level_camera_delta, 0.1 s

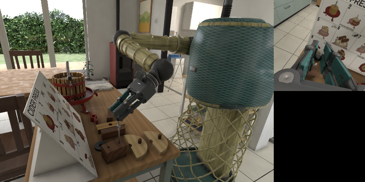R -51 256 480, -67 55 -50, -59 0 81, 17. Camera 1239, 2 35 94, 100 -4 0

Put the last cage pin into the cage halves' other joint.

R495454507500500500483
